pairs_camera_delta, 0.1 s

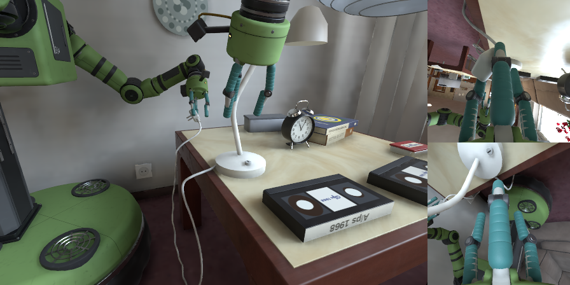R 49 -70 394, -12 73 67, 26 68 -69, 55. L -53 -100 770, 9 92 -37, 64 23 73, 41. Camera 690, 0 -95 -32

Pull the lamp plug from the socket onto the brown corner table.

R: position x=+0 y=+0 z=+0 rotation rx=+0.1 ry=+0.0 rz=+0.0 | L: position x=+36 y=+6 z=+14 rotation rx=+2.7 ry=-8.6 rz=+5.2 grip=-10
